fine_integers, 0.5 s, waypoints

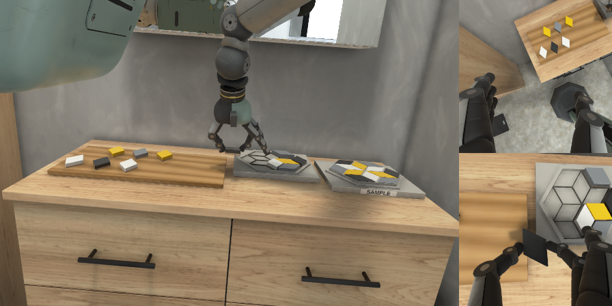R 605 -250 83, 37 -8 -93, 1 -100 9, 35, tips 0 -28 145, 23 81 144, 0 25 146, -23 87 141. L 425 265 333, 41 -13 -90, -51 -85 -11, 126, tips 0 76 145, 23 -74 147, 0 -74 147, -23 -74 147. Base. Camera -208 -209 315, 96 -4 -29, -2 -100 7
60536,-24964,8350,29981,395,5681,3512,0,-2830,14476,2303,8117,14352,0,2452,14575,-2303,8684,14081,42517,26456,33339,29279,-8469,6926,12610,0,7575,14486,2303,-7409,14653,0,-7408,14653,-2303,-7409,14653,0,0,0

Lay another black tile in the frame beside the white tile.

62616,-31869,8008,29762,6017,4949,2012,0,-1930,14276,2303,7807,14443,0,1152,14175,-2303,8184,14381,42546,26425,33354,29282,-8467,6925,12610,0,7576,14485,2303,-7410,14652,0,-7410,14652,-2303,-7410,14652,-5,-10,0
